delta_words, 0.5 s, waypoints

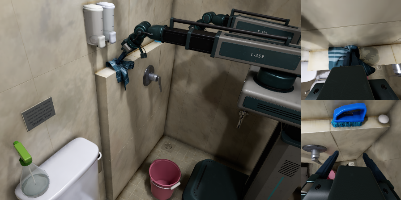R 250 457 1399, -49 77 42, 65 0 76, 80. L -136 467 1029, -51 81 29, 49 -1 87, 4. Camera 1565, 4 56 83, 100 -7 0

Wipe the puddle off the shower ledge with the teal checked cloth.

R right 0 tipaway 0 L right 0 tipaway 0 close 3
